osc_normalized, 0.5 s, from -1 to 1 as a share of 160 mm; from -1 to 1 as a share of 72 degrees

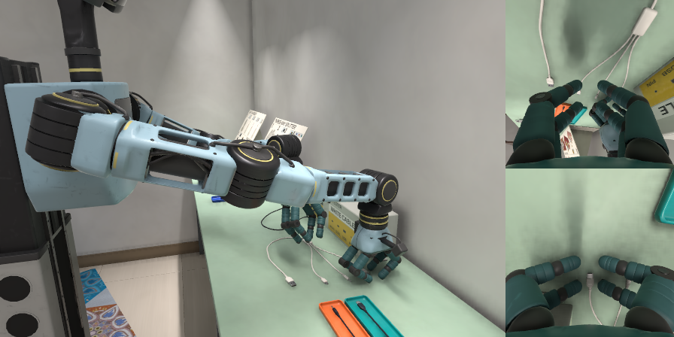R 624 -170 -7, 0 1 -100, -99 -15 0, 20, tips 19 -18 109, 19 18 109, -19 18 109, -19 -18 109. L 514 -75 74, 15 -39 -91, 93 36 0, 20, tips 19 18 131, 19 -18 131, -19 -18 131, -19 18 131. Base. Camera 230 -763 430, 21 95 -25, 97 -22 -3

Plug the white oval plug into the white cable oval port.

[-0.006, 0.004, -0.016, 0.000, 0.000, 0.000, 0.63, 0.000, 0.000, 0.000, 0.000, 0.000, 0.000, 0.000, 0.000, 0.000, 0.000, 0.000, 0.000, 0.000, 0.000, 0.000, 0.000, 0.000, 0.000, 0.65, 0.000, 0.000, 0.000, 0.000, 0.000, 0.000, 0.000, 0.000, 0.000, 0.000, 0.000, 0.000, 0.000, 0.000, 0.000]
